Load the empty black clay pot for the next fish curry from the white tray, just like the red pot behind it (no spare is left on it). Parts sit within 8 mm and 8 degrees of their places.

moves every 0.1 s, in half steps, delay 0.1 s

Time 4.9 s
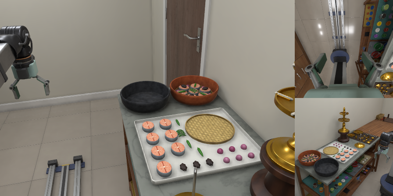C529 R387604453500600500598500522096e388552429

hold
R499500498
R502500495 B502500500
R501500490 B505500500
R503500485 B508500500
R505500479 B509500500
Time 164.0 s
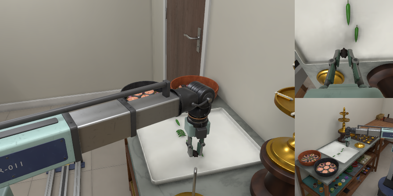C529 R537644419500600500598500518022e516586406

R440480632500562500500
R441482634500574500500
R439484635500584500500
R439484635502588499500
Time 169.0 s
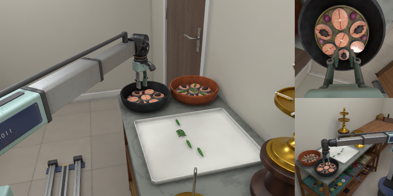C529 R489634532500600500423500437023e477577512

R584500394500528500500
R583500392500528500500
R583500392500528500500
R584506394499528498500
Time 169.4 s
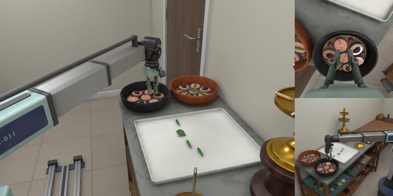C529 R503634515500600500414500450021e489577495

R584512394499528498500
R580526396499528498500
R579536398500528500500
R574546406500526500500
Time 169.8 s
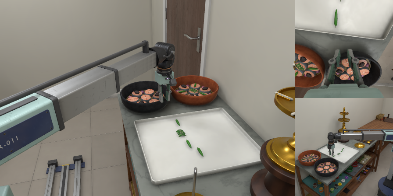C529 R516636497500600500407500464021e500579479

R565548415500524500500
R551542434500518500500
R538532452500512500500
R522520472
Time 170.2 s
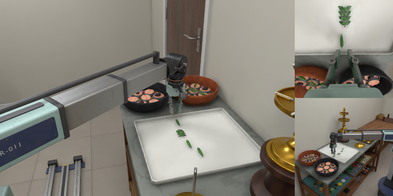C529 R528644483500600501403500477021e511586464

hold
R503502496499502498500
R500500500
hold
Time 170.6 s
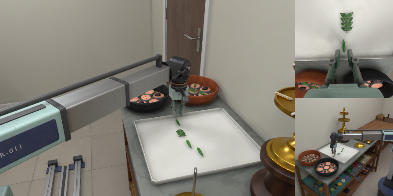C529 R529645481500600500402500479021e512587463

hold
R498522501
R499540503
R499550503
R499544503
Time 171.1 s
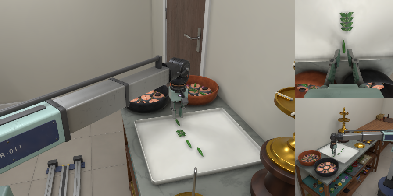C529 R529649482501600500402501479021e512592463

R500532500
R500522500
hold
hold
